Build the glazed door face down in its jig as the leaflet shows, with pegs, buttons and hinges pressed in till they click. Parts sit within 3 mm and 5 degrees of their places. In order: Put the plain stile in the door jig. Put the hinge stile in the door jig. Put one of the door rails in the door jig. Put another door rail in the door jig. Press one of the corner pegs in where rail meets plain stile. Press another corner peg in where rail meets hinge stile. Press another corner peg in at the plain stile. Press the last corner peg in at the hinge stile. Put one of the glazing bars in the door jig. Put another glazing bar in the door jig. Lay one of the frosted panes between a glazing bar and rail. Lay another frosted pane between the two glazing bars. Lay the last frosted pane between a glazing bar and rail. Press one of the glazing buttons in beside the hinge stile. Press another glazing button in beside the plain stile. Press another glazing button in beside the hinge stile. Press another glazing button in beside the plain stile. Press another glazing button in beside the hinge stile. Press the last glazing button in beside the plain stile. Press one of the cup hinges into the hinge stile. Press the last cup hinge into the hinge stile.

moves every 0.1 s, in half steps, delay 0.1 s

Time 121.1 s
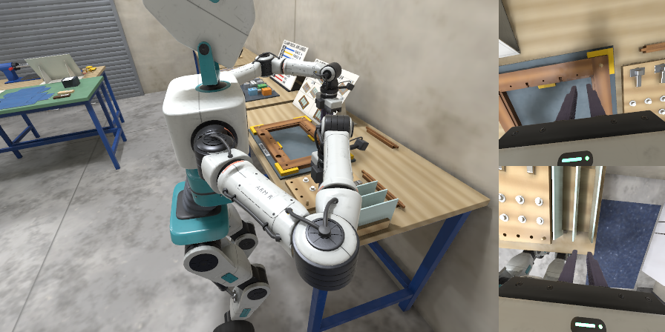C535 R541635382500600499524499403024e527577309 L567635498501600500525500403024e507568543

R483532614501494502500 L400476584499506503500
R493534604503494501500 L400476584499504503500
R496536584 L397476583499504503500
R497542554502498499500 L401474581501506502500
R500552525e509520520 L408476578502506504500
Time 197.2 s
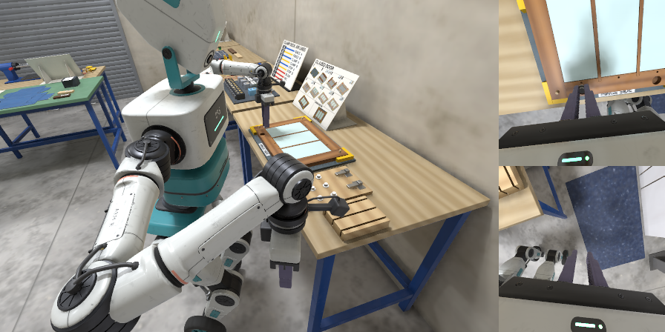C535 R510625324500600500483500401024e446578291 L510642535500600500528500404013e440571562

hold
L500500500
hold
hold
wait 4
Re497490499 L507512501e513486502
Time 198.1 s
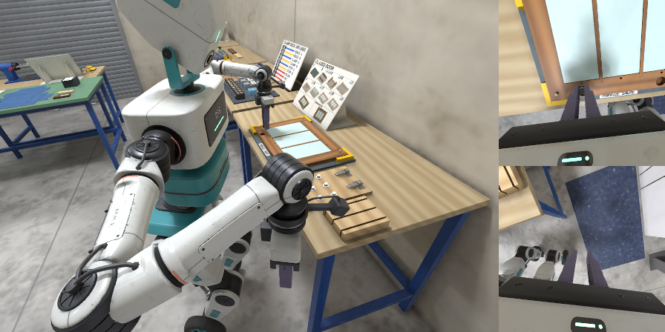C535 R510625324500600500483500401024e446578291 L510644535500600500528500404013e440571562

L510522501e515488503
L507522501
L503514501
L500510500
L500512500
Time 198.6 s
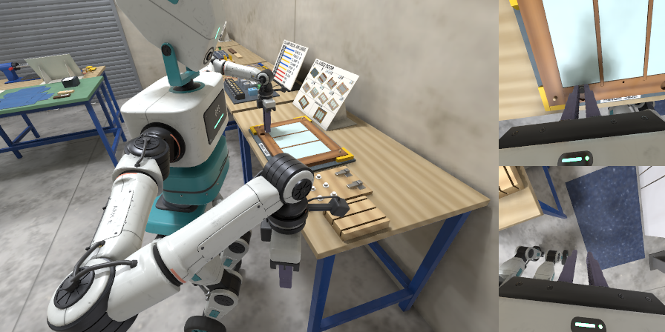C535 R510625324500600499483500401024e446577291 L511649535500600500528500404013e443569563

L500516500
L500516500
L500510500
hold
L500502500
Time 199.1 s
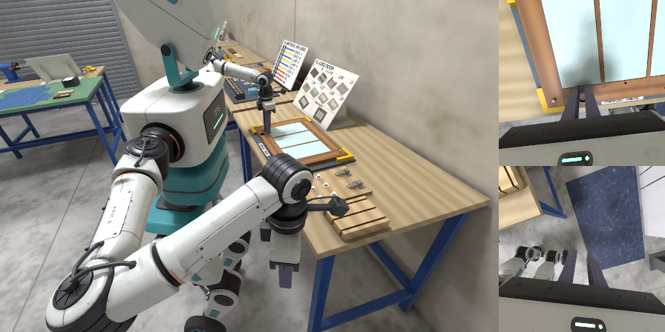C535 R510625324500600500483500401024e446577291 L511651535500600500528500404013e443569563

L500496500
hold
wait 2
L500496500500500500517
hold
hold
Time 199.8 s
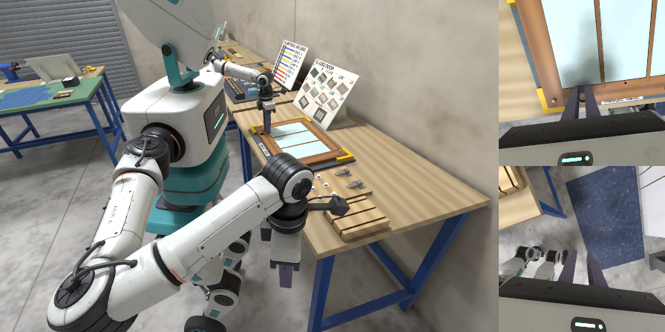C535 R510625324500600499483500401024e446577291 L511650535500600500528500404013e443569563

hold
hold
hold
L500492500
L500474500
